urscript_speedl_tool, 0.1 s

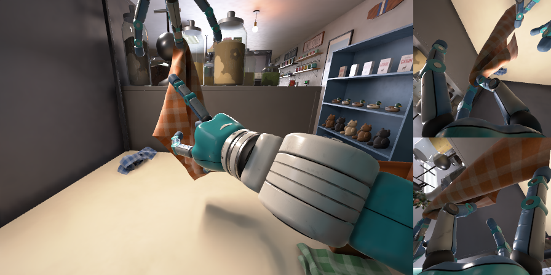R -31 79 298, -56 0 83, -78 34 -52, 29, tips 0 -21 123, 93 0 111, 0 21 123, -96 0 109. L -52 -80 348, 9 82 57, 24 54 -81, 0, tips 0 -4 121, 76 0 122, 0 -12 126, -75 0 122. Base. Head 9 17. Camera 316, 0 30 96, 100 0 0

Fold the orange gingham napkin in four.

speedl(in_tool([0.000, 0.000, 0.000, 0.00, 0.00, 0.00]), a=5) # right
rq_move(194) # right
set_thumb([0.000, 0.000, 0.000]) # right
set_index([0.000, 0.000, 0.000]) # right
set_middle([0.000, 0.000, 0.000]) # right
set_ring([0.000, 0.000, 0.000]) # right
speedl(in_tool([0.000, 0.000, 0.000, 0.00, 0.00, 0.00]), a=5) # left
rq_move(255) # left
set_thumb([0.000, 0.000, 0.000]) # left
set_index([0.000, 0.000, 0.000]) # left
set_middle([0.000, 0.000, 0.000]) # left
set_ring([0.000, 0.000, 0.000]) # left
set_base([0.000, 0.000, 0.00])
set_head([0.00, 0.00])
